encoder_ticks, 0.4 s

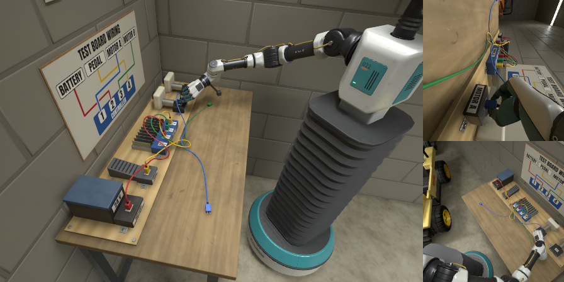R joints 5 59 63 120 -31 -127, 484 -633 67, 66 -45 -60, 64 75 14, 3, tips 12 36 123, 15 64 126, 6 45 63, -10 43 56, -22 42 51. Torso joints 427. Base. Camera 920 360 782, -40 -61 -68, -86 50 6
2100,2717,2765,3410,1695,601,3,12,36,123,15,64,126,6,45,63,-10,43,56,-22,42,51,427,0,0,2048

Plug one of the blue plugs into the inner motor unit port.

2108,2710,2751,3400,1682,596,0,21,71,104,24,22,102,6,46,63,-10,44,56,-21,42,51,427,0,0,2048
